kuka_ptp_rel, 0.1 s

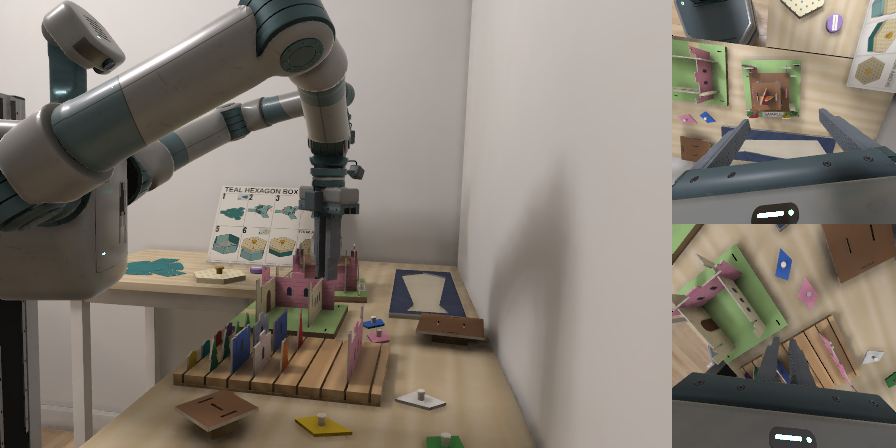R joints 122 15 -116 107 -64 66 46, 529 -17 139, 1 0 -100, 55 -84 0, 18. L joints 129 54 -113 85 111 -101 28, 598 443 288, 0 0 -100, 0 100 0, 128. Torso joints 591. Base. Camera 429 -990 340, 12 99 -11, 99 -11 3

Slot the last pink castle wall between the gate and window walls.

R: PTP_REL {A1 -0.46, A2 3.17, A3 0.00, A4 0.71, A5 -1.18, A6 1.11, A7 -7.89}
